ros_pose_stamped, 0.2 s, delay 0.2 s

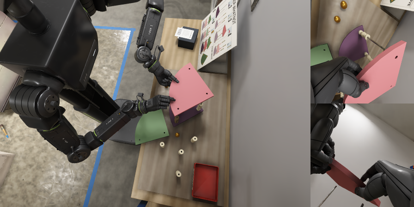R 468 -59 270, 93 19 -31, 30 9 95, 2, tips 13 29 104, 13 50 105, 5 38 53, -8 35 47, -18 35 43. L 478 37 269, 89 -46 7, -6 2 100, 5, tips 13 -32 103, 19 -50 104, 5 -50 104, -8 -36 47, -18 -35 43. Base. Camera 491 -308 941, -14 32 -94, 98 17 -8
right_pose: {position: {x: 0.4680, y: -0.0585, z: 0.2705}, orientation: {x: 0.501, y: 0.636, z: 0.450, w: 0.378}}
right_gripper: {position: 0.0024}
right_thumb: {thumb_x: 0.0128, thumb_y: 0.0289, thumb_z: 0.1040}
right_index: {index_x: 0.0135, index_y: 0.0501, index_z: 0.1052}
right_middle: {middle_x: 0.0051, middle_y: 0.0376, middle_z: 0.0530}
right_ring: {ring_x: -0.0081, ring_y: 0.0353, ring_z: 0.0474}
right_little: {little_x: -0.0184, little_y: 0.0354, little_z: 0.0428}
left_pose: {position: {x: 0.4782, y: 0.0374, z: 0.2686}, orientation: {x: 0.584, y: 0.353, z: 0.382, w: 0.622}}
left_gripper: {position: 0.0054}
left_thumb: {thumb_x: 0.0133, thumb_y: -0.0320, thumb_z: 0.1026}
left_index: {index_x: 0.0189, index_y: -0.0502, index_z: 0.1042}
left_middle: {middle_x: 0.0046, middle_y: -0.0500, middle_z: 0.1038}
left_ring: {ring_x: -0.0080, ring_y: -0.0356, ring_z: 0.0472}
left_little: {little_x: -0.0181, little_y: -0.0349, little_z: 0.0426}
base: {forward: 0.0000, left: 0.0000, turn_left: 0.000}

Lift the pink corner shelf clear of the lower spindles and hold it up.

right_pose: {position: {x: 0.4679, y: -0.0585, z: 0.2704}, orientation: {x: 0.501, y: 0.636, z: 0.449, w: 0.378}}
right_gripper: {position: 0.0104}
right_thumb: {thumb_x: 0.0129, thumb_y: 0.0211, thumb_z: 0.1043}
right_index: {index_x: 0.0134, index_y: 0.0582, index_z: 0.1055}
right_middle: {middle_x: 0.0051, middle_y: 0.0371, middle_z: 0.0544}
right_ring: {ring_x: -0.0082, ring_y: 0.0349, ring_z: 0.0484}
right_little: {little_x: -0.0182, little_y: 0.0344, little_z: 0.0438}
left_pose: {position: {x: 0.4781, y: 0.0373, z: 0.2689}, orientation: {x: 0.583, y: 0.353, z: 0.383, w: 0.624}}
left_gripper: {position: 0.0000}
left_thumb: {thumb_x: 0.0214, thumb_y: -0.0743, thumb_z: 0.0686}
left_index: {index_x: 0.0156, index_y: -0.0276, index_z: 0.0926}
left_middle: {middle_x: 0.0039, middle_y: -0.0279, middle_z: 0.0901}
left_ring: {ring_x: -0.0081, ring_y: -0.0349, ring_z: 0.0480}
left_little: {little_x: -0.0178, little_y: -0.0349, little_z: 0.0424}
